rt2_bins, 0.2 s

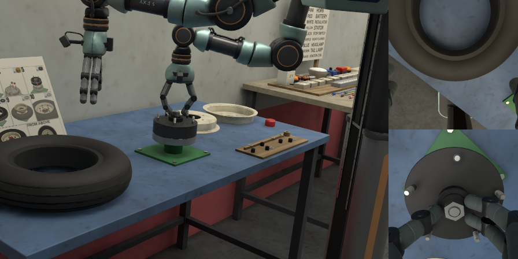R 427 -242 146, 0 0 -100, 100 4 0, 26, tips 0 -22 146, 12 21 146, -12 21 146. L 638 91 256, 0 0 -100, 0 -100 0, 126, tips 0 75 145, 12 -74 147, -12 -74 147. Base. Camera 451 1333 528, -5 -96 -27, -100 3 9

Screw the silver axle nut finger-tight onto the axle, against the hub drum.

0 128 128 128 128 128 214 203 128 128 128 128 128 128 128 128 128 128 128 128 128 128 128 0 128 128 128 128 128 128 128 128 128 128 128 128
